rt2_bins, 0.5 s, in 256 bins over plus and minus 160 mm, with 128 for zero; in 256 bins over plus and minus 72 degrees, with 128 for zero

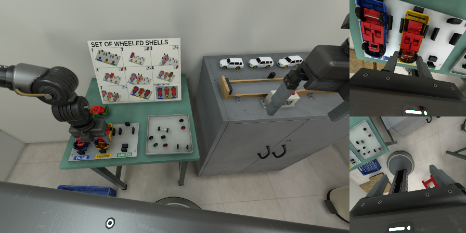R 332 -221 383, 0 0 -100, 0 -100 0, 110. L 360 343 61, 0 0 -100, 18 -98 0, 48. Camera 123 9 617, 58 7 -81, 12 -99 0

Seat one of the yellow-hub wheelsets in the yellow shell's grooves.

0 128 128 128 128 128 128 0 128 128 125 128 128 128 151
